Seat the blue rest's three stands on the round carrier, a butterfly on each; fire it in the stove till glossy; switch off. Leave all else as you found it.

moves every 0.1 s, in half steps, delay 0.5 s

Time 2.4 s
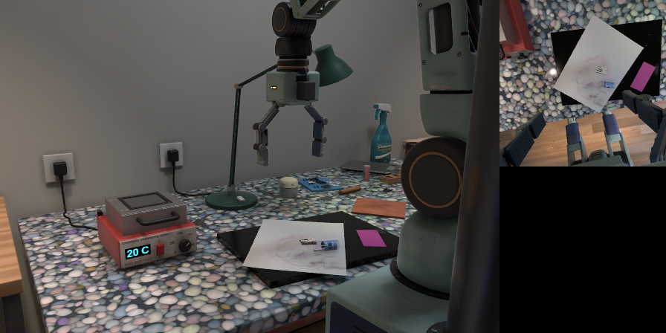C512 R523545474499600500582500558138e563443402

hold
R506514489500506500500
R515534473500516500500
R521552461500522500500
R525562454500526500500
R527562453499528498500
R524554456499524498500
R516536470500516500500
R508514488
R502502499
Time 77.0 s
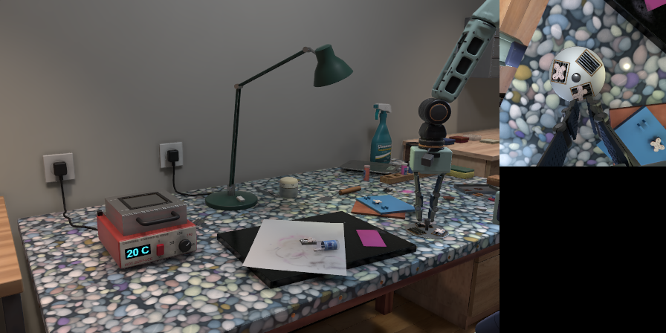C512 R621595535500600500402500521018e664450528

R446478575500482500500e481516540
R440496584499482498500
R439504584500482500500
R442514581501484502500
R449520572503484501500
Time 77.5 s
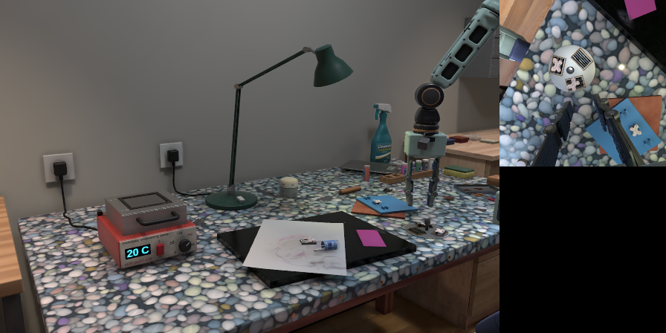C512 R614583545500600500401500511042e670447526

R462524551503488501500
R476524531501492502500
R489516515
hold
hold
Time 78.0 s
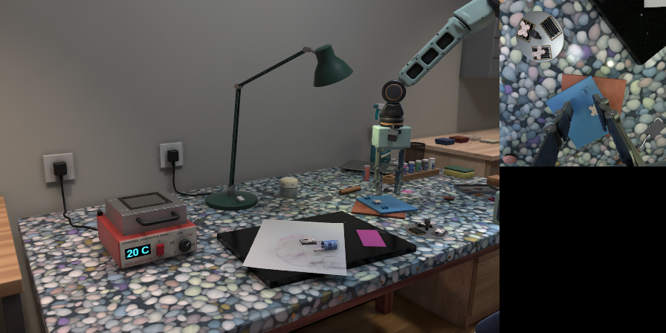C512 R599586566501600499400501495042e661457543

hold
R498510501
R499522503
R501524502
R501516502
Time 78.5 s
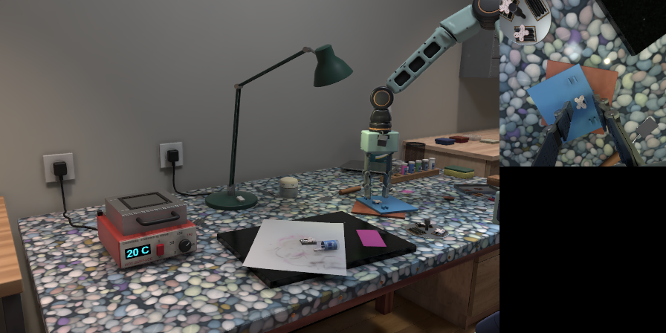C512 R597589569500600499400500493042e658461547

R500508500
hold
hold
hold
R500500500500500500477
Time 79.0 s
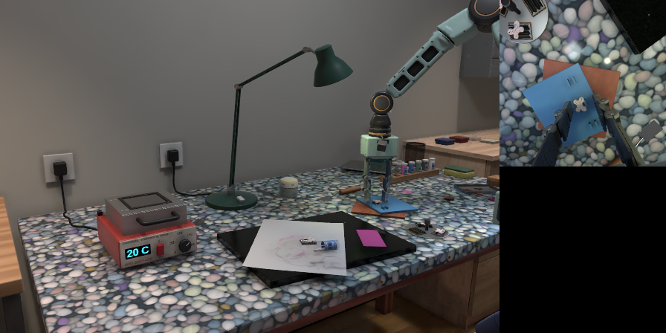C512 R597593569500600499400500493042e657462549

hold
hold
hold
hold
hold
hold
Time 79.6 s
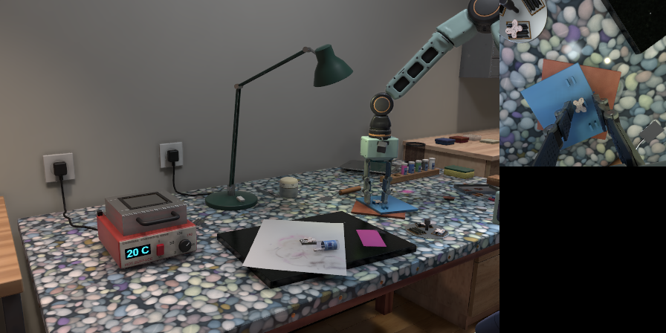C512 R597593569500600500400500493024e656463549

hold
R500484500500502500500
R501468497502508499500
R504460488502518499500
R506462476500528500500
R509470464500534500500
R511478457500536500500
R512486454500536500500
